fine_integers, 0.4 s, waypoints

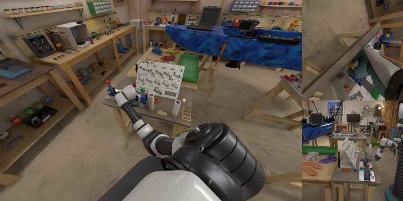R 508 -312 936, -13 -61 -78, 74 47 -49, 6, tips 15 32 125, 15 62 125, 7 45 63, -10 42 56, -22 42 51. Base. Head -41 47. Camera 52 -55 1546, 51 -45 -73, -66 -75 0
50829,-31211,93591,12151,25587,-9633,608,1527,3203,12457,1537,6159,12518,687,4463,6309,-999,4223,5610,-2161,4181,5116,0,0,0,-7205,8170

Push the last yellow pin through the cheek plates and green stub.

51040,-32135,92309,12216,25462,-9906,0,1624,4376,12141,1730,5095,12243,684,4464,6301,-1049,4177,5651,-2103,4095,5196,5,-5,1,-7175,8176
